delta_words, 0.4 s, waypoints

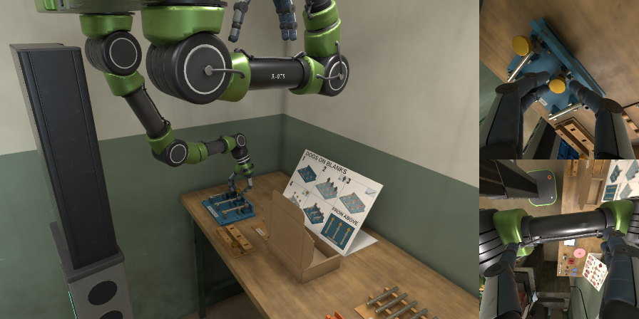R 49 11 684, 0 100 0, 80 0 60, 126, tips 0 -75 146, 12 74 147, -12 74 147. L -6 699 1287, -23 97 8, 91 25 -34, 29, tips 0 24 145, 12 -23 147, -12 -22 147. Base. Camera 1642, 0 39 92, 100 0 0

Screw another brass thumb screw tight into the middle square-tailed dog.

R right 1 L away 2 ccw 53 close 1t500500500i500501500m500500500 B500500501
